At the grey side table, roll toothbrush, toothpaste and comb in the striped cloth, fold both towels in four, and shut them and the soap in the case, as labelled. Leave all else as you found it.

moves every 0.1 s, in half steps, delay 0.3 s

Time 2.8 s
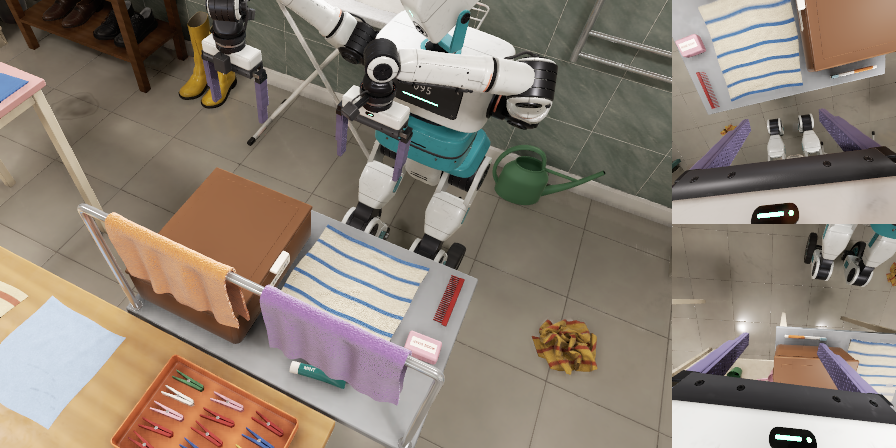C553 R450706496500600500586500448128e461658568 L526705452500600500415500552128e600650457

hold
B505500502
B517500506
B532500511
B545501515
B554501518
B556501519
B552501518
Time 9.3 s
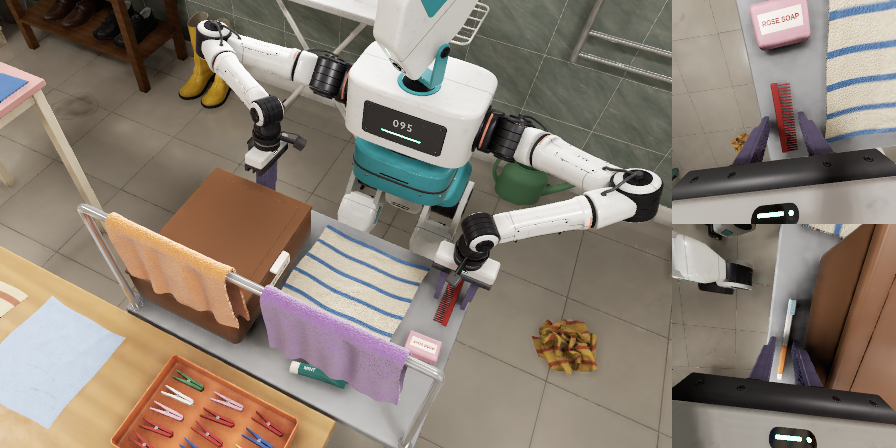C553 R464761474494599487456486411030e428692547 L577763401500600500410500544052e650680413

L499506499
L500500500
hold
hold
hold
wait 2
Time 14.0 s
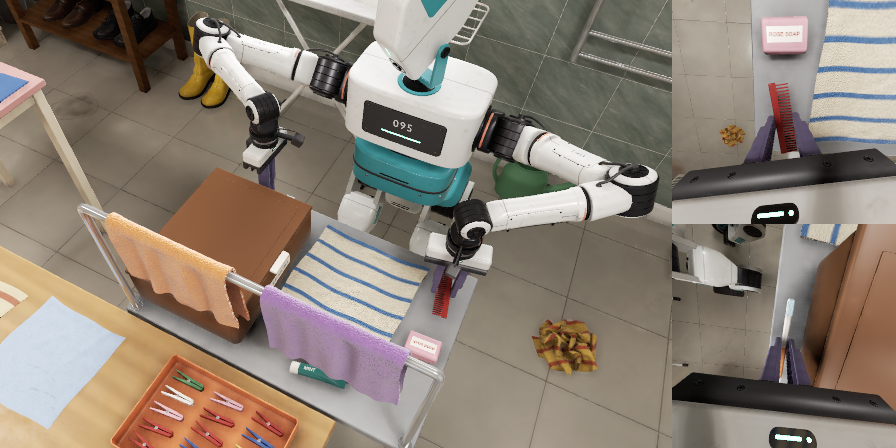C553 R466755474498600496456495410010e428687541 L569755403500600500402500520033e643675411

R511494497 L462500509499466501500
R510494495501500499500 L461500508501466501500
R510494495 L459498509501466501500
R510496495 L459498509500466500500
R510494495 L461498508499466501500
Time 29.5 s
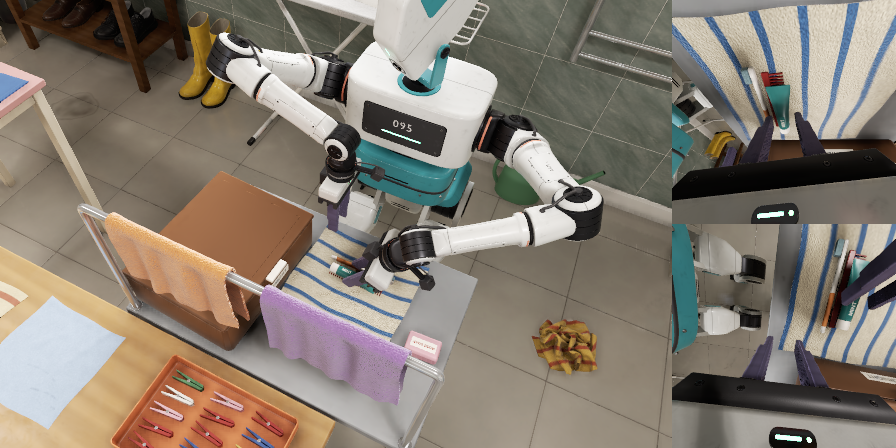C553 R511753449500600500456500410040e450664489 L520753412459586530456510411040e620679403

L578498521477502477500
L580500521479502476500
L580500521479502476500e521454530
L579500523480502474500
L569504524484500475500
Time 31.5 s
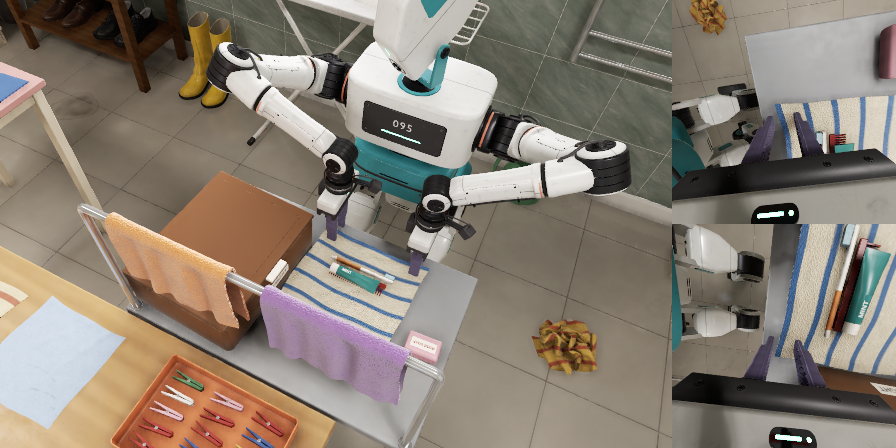C553 R510762448500600500456500410037e450668485 L559762423500600500456500410037e626662413

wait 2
R500502500
R500504500 L500502500
R500504500
R500504500
R500506500 L500502500
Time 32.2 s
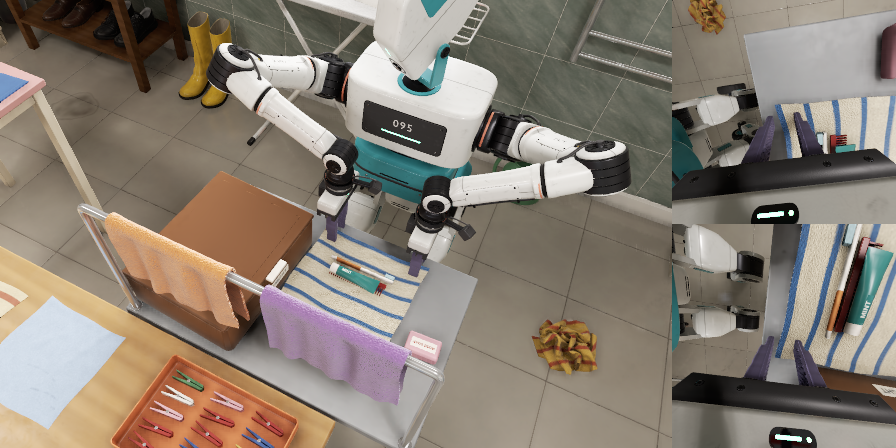C553 R510763448500600500456500410037e450668485 L559762423500600500456500410037e626662413

R500508500
L500502500
L500502500
L500504500
R500504500
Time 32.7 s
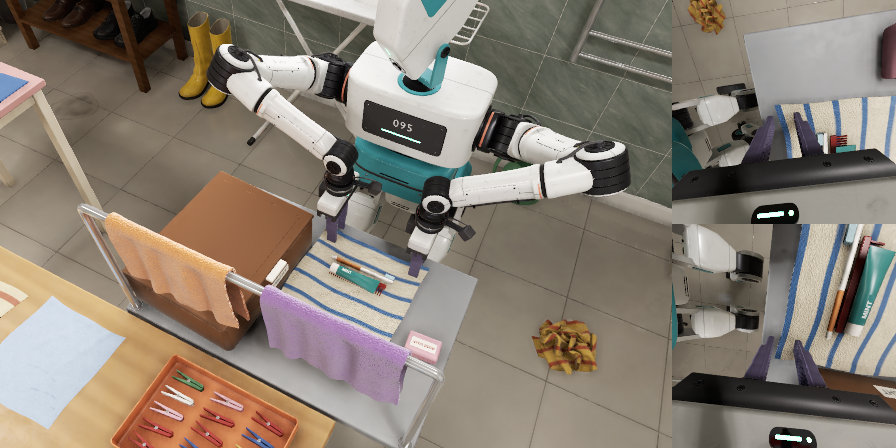C553 R510763448500600499456499410037e450668485 L559763423500600499456500410037e626662412

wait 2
R500504500499500501495 L500502500499500501496
R499506499495500503500 L499504499495502503500
R498506496492500503492 L498504496492502503492
R498506496492500503500 L498502496490500505500
R499506499495500503500 L498502496493500505500
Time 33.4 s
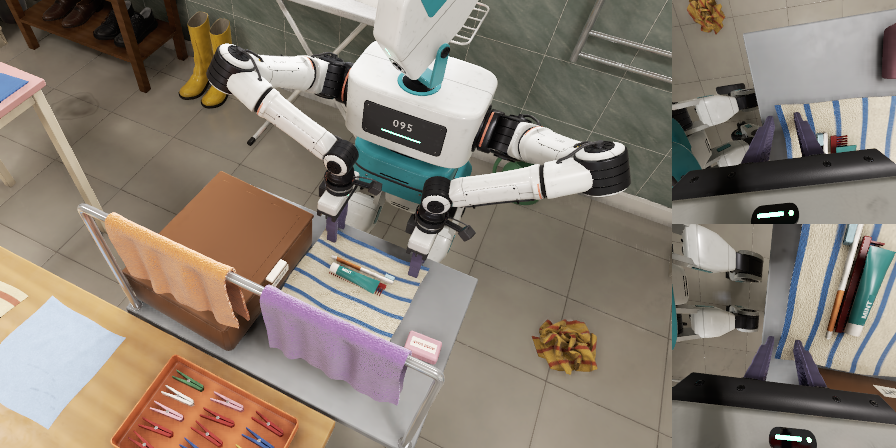C553 R510763448499600498456498410037e451668485 L559763423499600498456498410037e626662413

R499504499 L500504497
hold
hold
L499504499
hold
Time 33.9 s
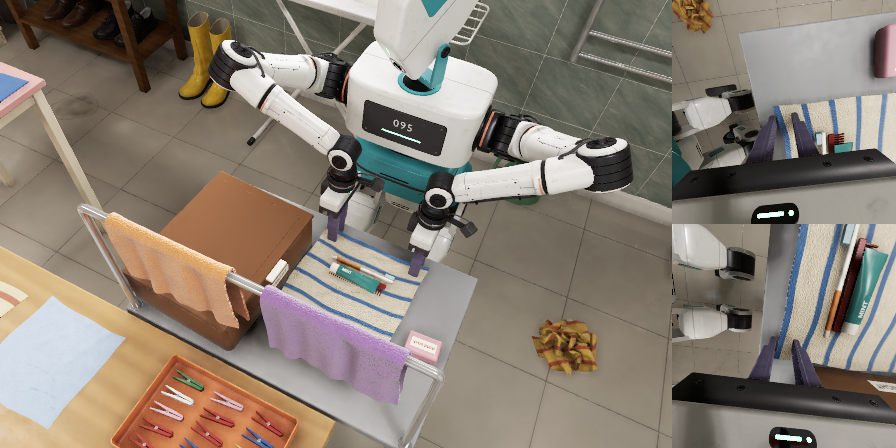C553 R510763448496600493456492411029e451666485 L559764423496600493456492411029e626661413

hold
R499506499500500500495 L499504499500500500495
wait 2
R499504499
hold
R500506500 L500506500
R500506500500500500497 L500506500500500500497
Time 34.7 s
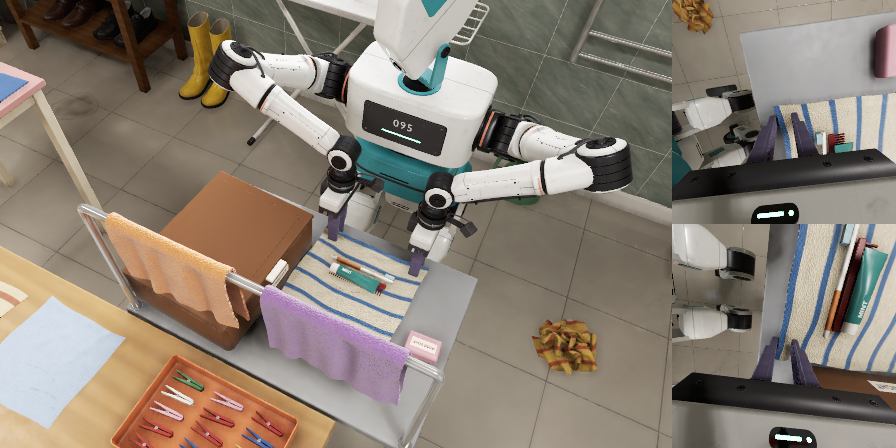C553 R510764447496600493456492411024e451666485 L559764422496600492456491411024e626661413

hold
hold
hold
R500506500501500499495 L500506500501500499496
hold
hold
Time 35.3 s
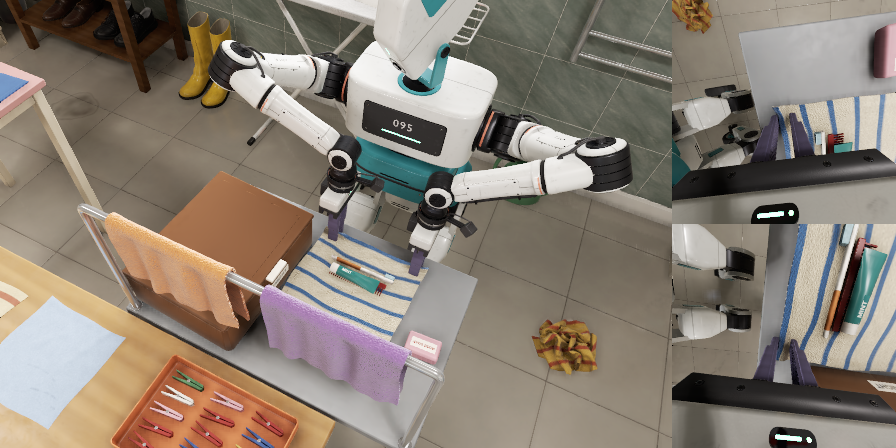C553 R510764447496600492456491411021e451666485 L559764423496600492456491411021e626661413

hold
R500506503501500501497 L500506500501500501496
hold
L501506501501500499500
R500508503 L501504501
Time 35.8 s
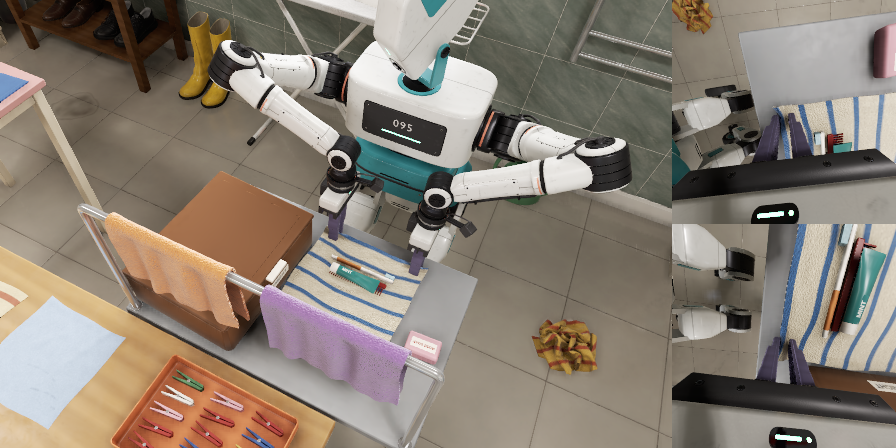C553 R510763447496600492456491411014e451666485 L558764422496600492456491411014e626661413

R500506503501500499496 L501504501501500499496
L501506501
hold
hold
R500508503503500500497 L501504501501500499497
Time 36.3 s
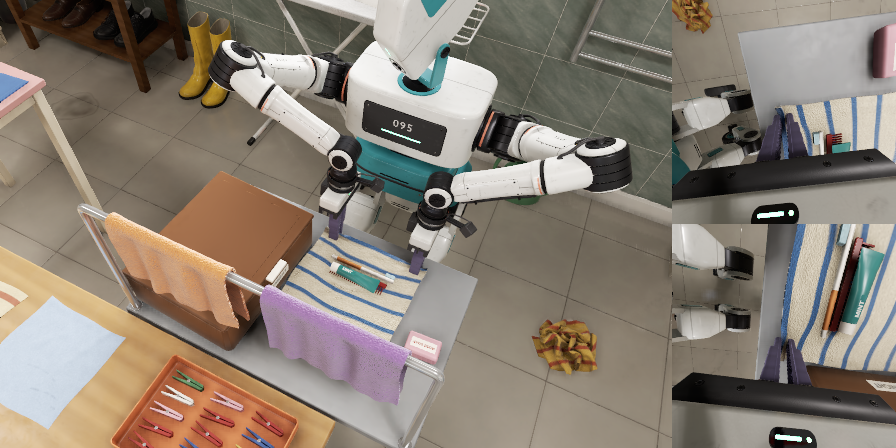C553 R510763447496600492456491411011e451666485 L558763422496600492456491411011e626661413

hold
hold
L501506501
R502506504503500500497 L501506501501500499497
hold
R500508503
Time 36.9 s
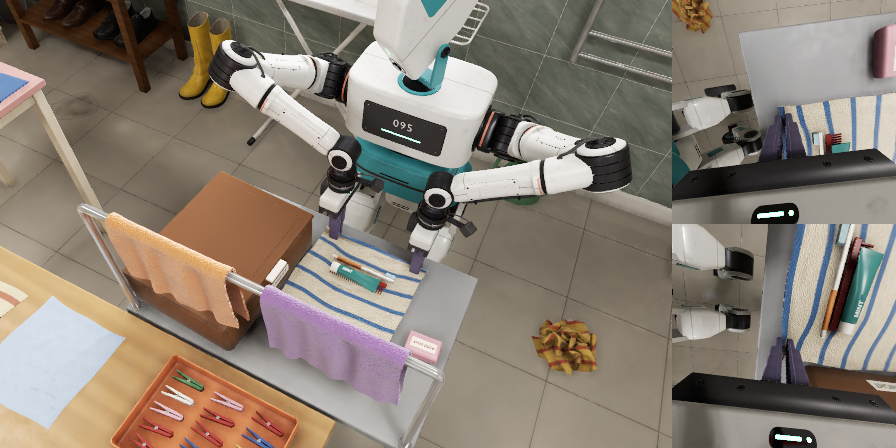C553 R509763447496600492456491411007e451666485 L559763422496600492456491411008e626661413

hold
hold
R500506503501500499490
hold
hold
hold
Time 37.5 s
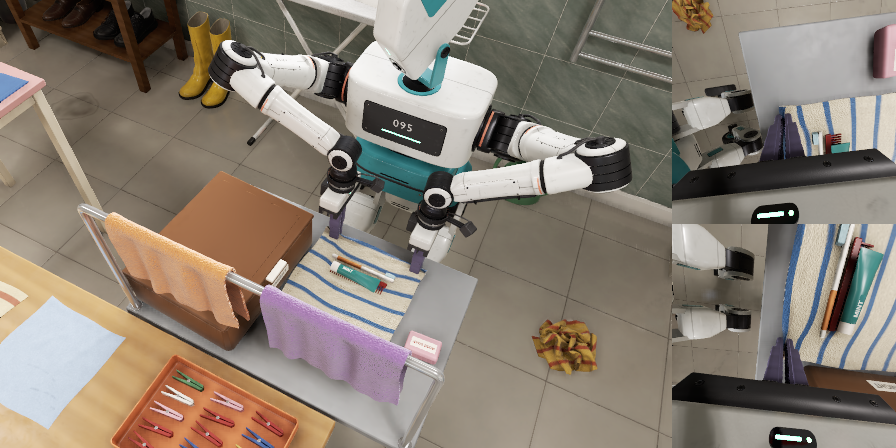C553 R510763447496600492456491411004e451666485 L559763422496600492456491411005e626661413

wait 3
R499502501503500500500 L501500499
R497496500 L501494496503502500500
R496490496504498498500 L500490494503500500490
R495486493 L498486493504500498500
R494484492503500500500 L497482492
R494480489503500500500 L497480489
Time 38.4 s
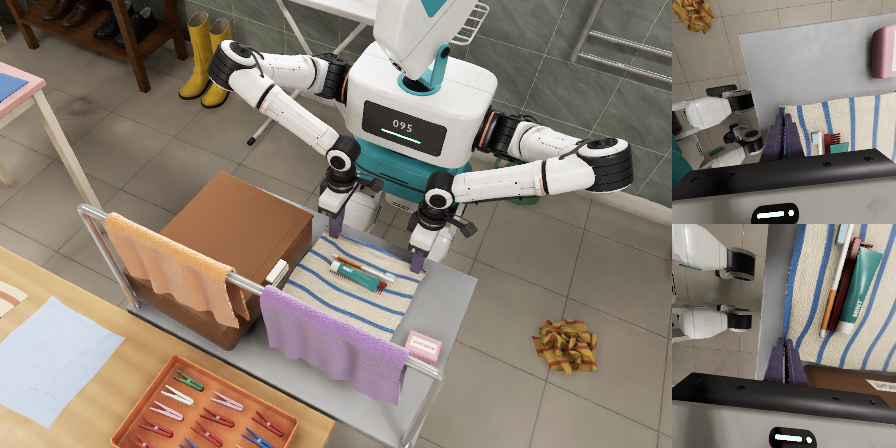C553 R509762447497600494456493410004e451667486 L559762422496600494456493411005e627661414

R494478489503500500500 L495480488501500499500
R494478489503500500500 L494478486
R491480484504500498500 L493480483504500498500
R487480478505500497500 L490478478505500497500
R487480475507500498500 L487480475507500495500
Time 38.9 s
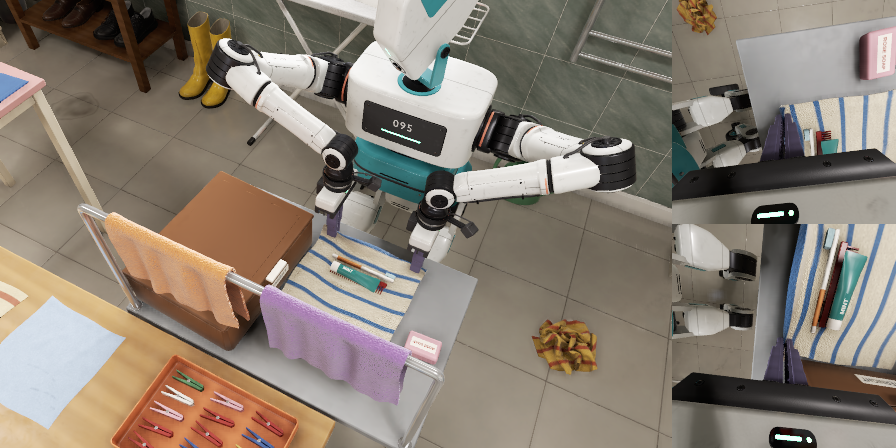C553 R508757444498600496456496410004e450666487 L557757419497600496456495411004e628661414

R487480475507500498500 L487480475507500495500
R486484471508500497500 L487484470508500497500
R484488467510500495500 L485488465510500495500
R482492463510500495500 L484492464510500495500e471506490
R481494464510500495500 L483492466510500495500
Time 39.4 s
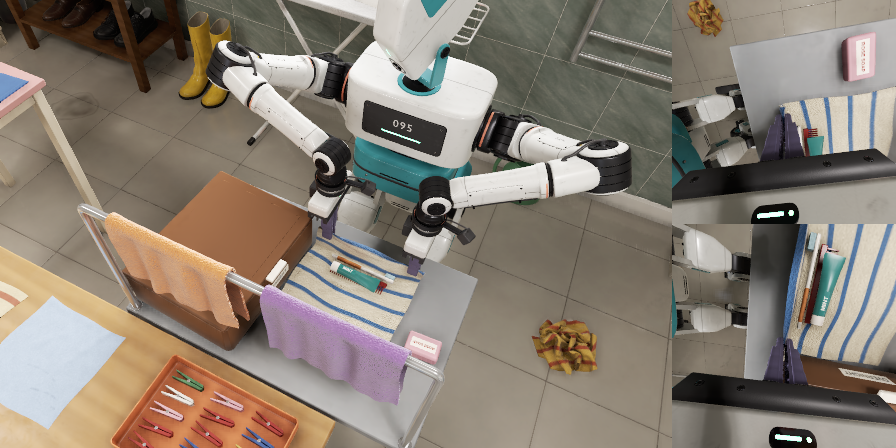C553 R504751437501600502456502410004e450668485 L554751412500600502455502410004e626662412

R481500467510500495500 L483500466510500495500
R484508467511500497500 L484510467510500495500
R484512467511500497500 L485514465508500494500
R484514467510500495500 L484514467508500494500
R484520473510500495500 L487518472510500495500
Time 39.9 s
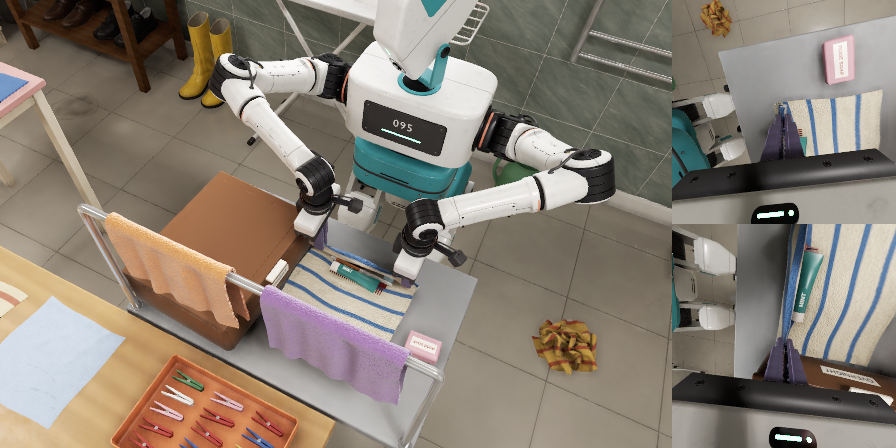C553 R500751427506599512457514411004e452673479 L549750403505599512456513411004e618666409

R487526478510500495500 L490526478510500495500
R490528481510500495500 L492528479510500495500
R492526482508500497500 L490526481510500495500
R494516489506500500500 L495516488505500497500
R497506497
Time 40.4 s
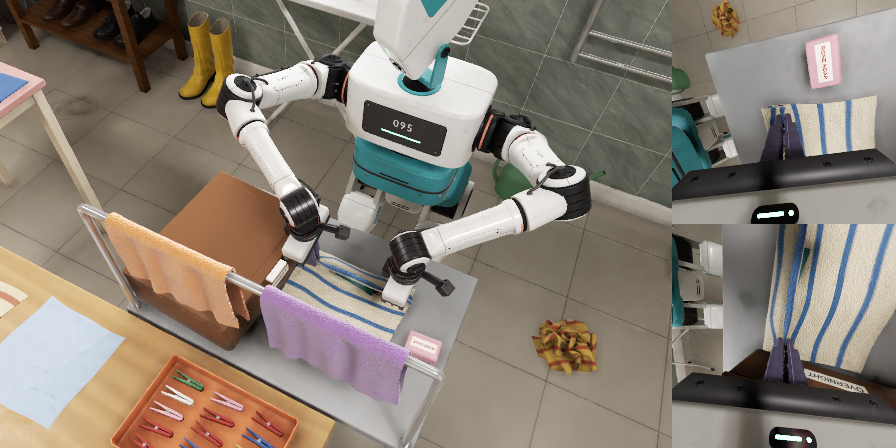C553 R496756420511597522458524413004e456680472 L546756395510597521457523413004e608673405

R499500501500500500500
Re503494500 L500500500
hold
R500500500
hold
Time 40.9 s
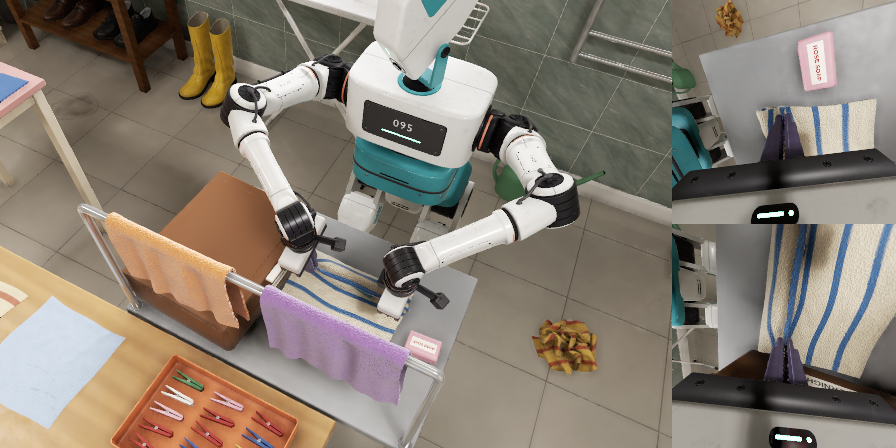C553 R495758419512596524458526413004e457682471 L545758394511597523457526414004e606675404

hold
hold
R498504496 L498504496
R497508492 L497508492501500499500
R495510490 L497510492
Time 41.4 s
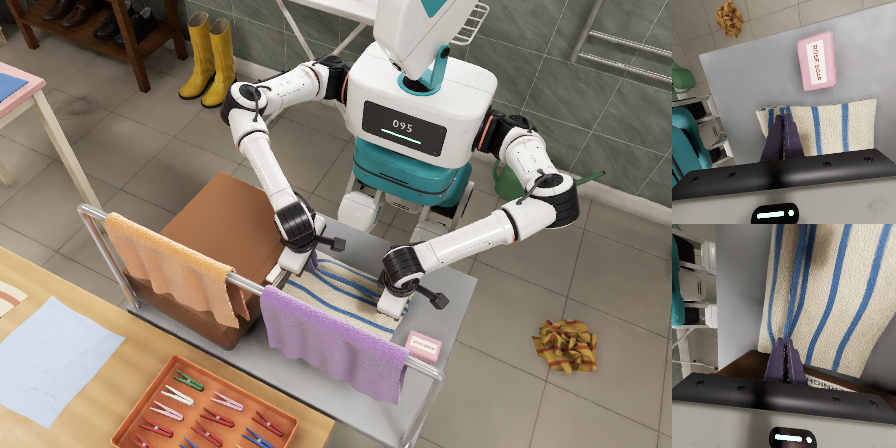C553 R495758419512596524458526413004e457682470 L545758394511597523457526413004e606675404

R494510492 L497508492
R495510493 L497508492
R497508492 L497510492
R497504495
R499502499
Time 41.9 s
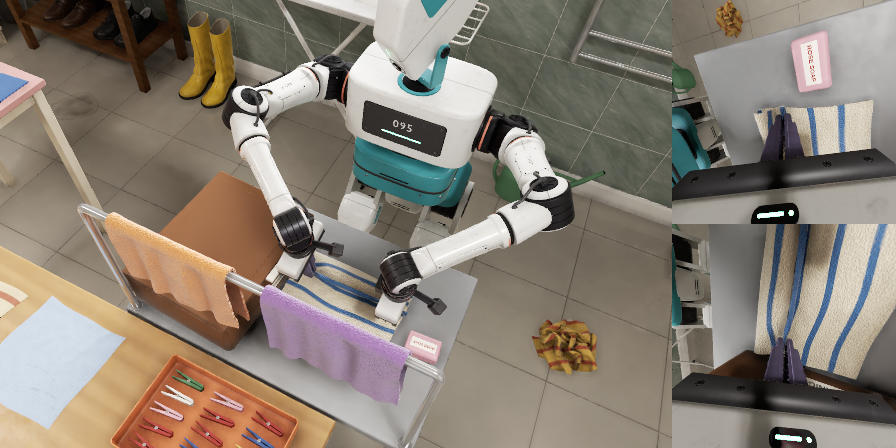C553 R494760416512596524458527413004e458684469 L544760392511596524457526414004e604677404

hold
hold
hold
R499500501500502500510 L500500500500500500510
R499500501500502500503 L500500500500500500503
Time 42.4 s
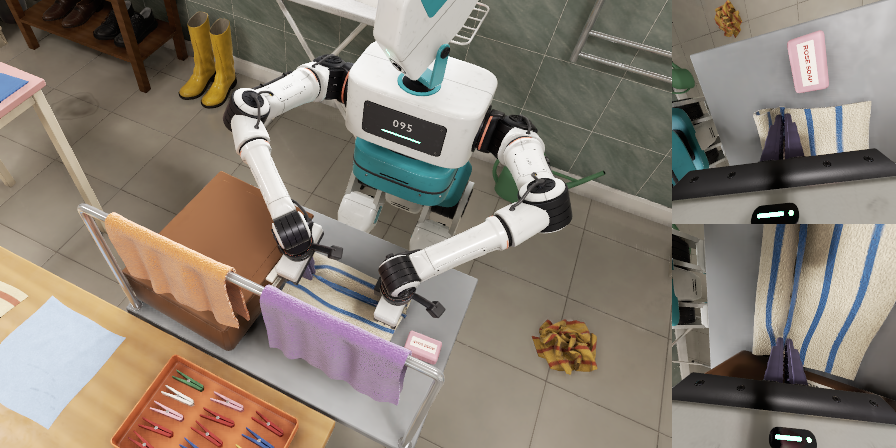C553 R494761416512596524458526413004e459684469 L544761391511596524457526414004e603678404

R500500500500500500506 L500500500501500499506
hold
hold
hold
R500500500
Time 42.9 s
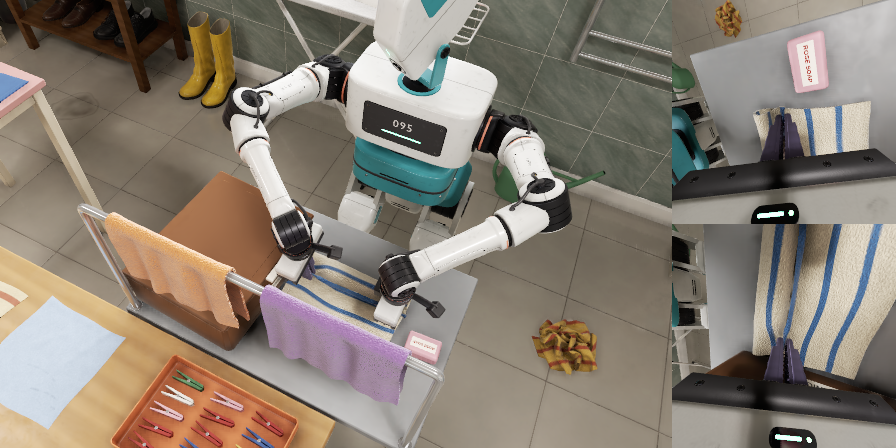C553 R494761416512597523457526413014e458684469 L544761391512596524457527414006e603678404

R500500500500500500495
hold
hold
hold
hold
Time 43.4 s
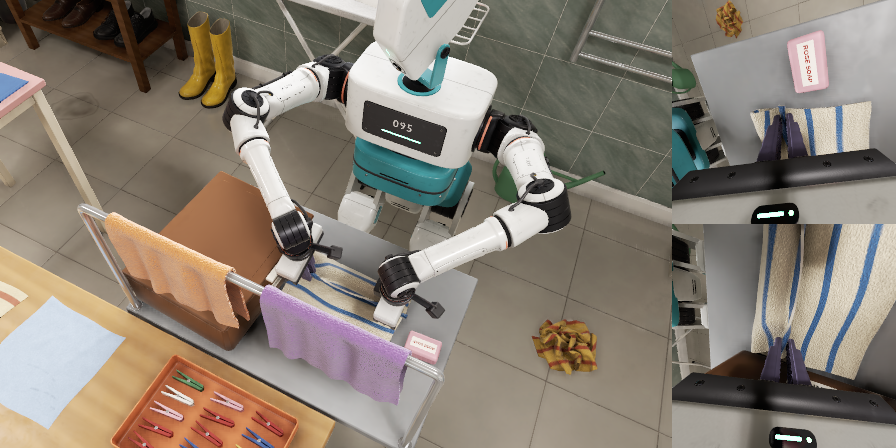C553 R494761416512596524457526414009e458684469 L544761391512596524457527414010e603678404

R500500500500500500506 L500500500499500499505
hold
hold
hold
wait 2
R500500497 L500500497
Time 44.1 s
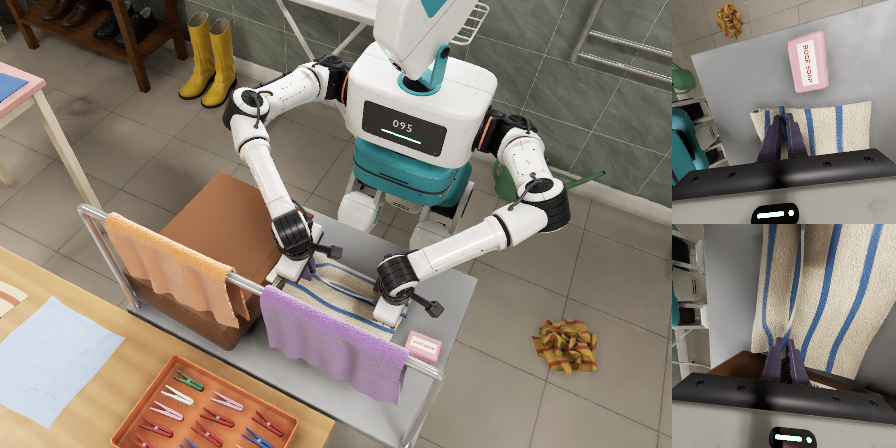C553 R494761416512596524457526414015e458684469 L544761391512596524457527414015e602678404

R497498492499500501500 L497498492499500501500
R492494485497500503500 L494494486497500503500
R491492484495500503503 L492492482495500503503
R492490482495500503508 L490490481495500503507e493490505
R490482478492500503500 L488482481490500505500
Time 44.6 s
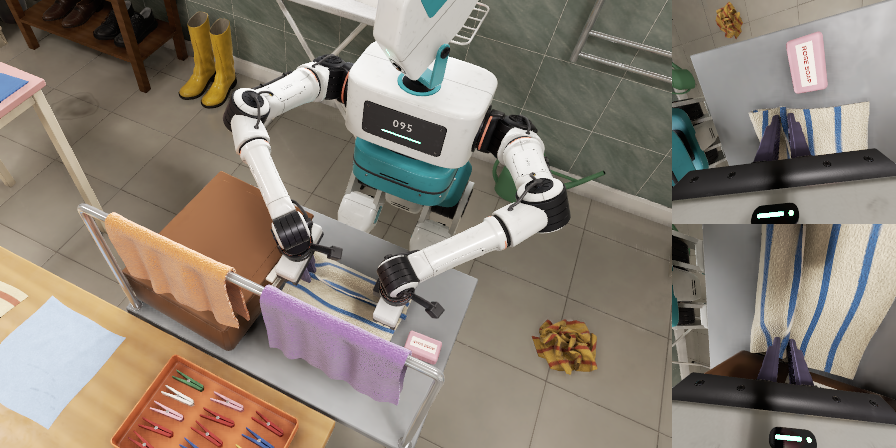C553 R493761415511597523457525413015e459684468 L543761390512597523457526413015e602678404

R489474474488500505513 L486474477488500505507
R487468475485500508500 L486468477486500506500
R487472478486500506500 L486472477486500506500
R494482486492500503500 L494484486
hold
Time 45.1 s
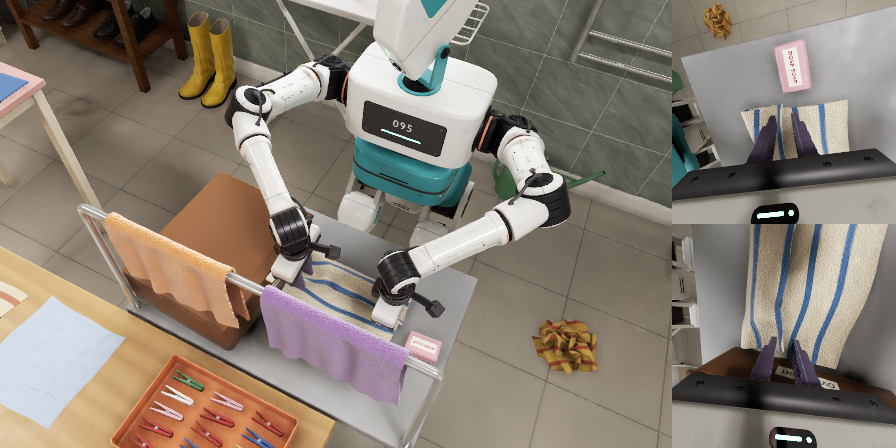C553 R491756409507599515456516412028e460680469 L540756384508599515456517412028e602674405

L500500500
hold
R497502495 L495502493499500501500
R483508468499500501500 L481508467
R470514441 L470514441499500501500
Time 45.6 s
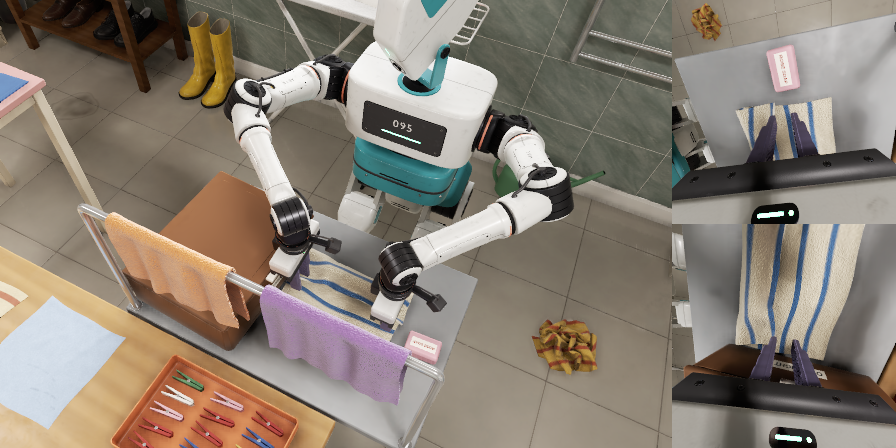C553 R489753406505599510456511411028e460679470 L539753382505599510456511411028e602673406

R465518431499500501500 L464516430
R468518434 L465518431497500500500
R472526451 L473528449
R480536469 L481536467
R489532485 L491532484
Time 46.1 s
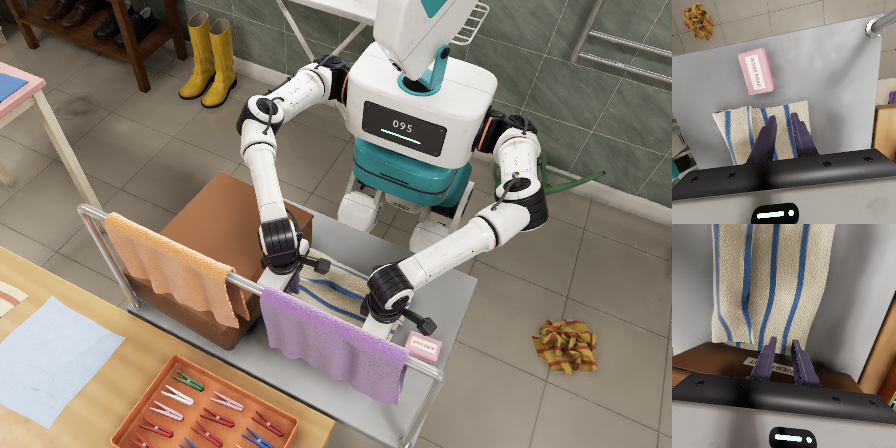C553 R482756392504600509456510411028e470687461 L531756368504599509456510411028e589682405

R497522495 L497520495
R499510499 L500510500
hold
R500500500
hold
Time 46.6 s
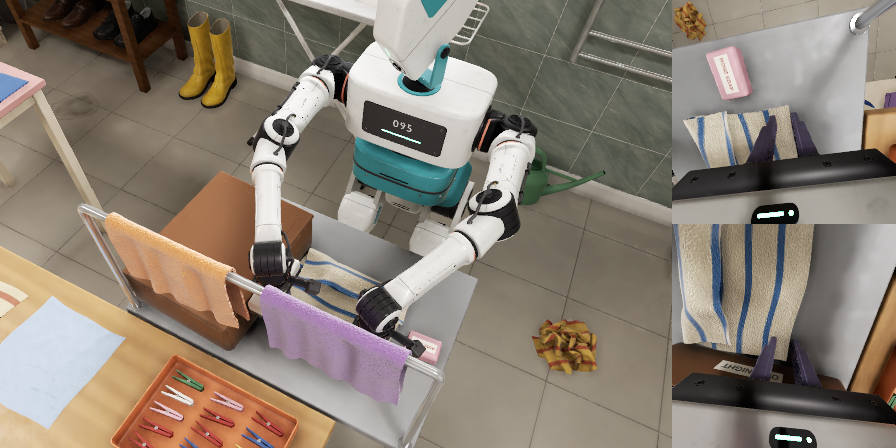C553 R480763388504600509456509411028e475693458 L529763364505600509456510411028e583688406

hold
R500502500 L500502500
R500504500 L500504500
R500506500 L500504500
L500504500
R500504500
R500506500 L500504500
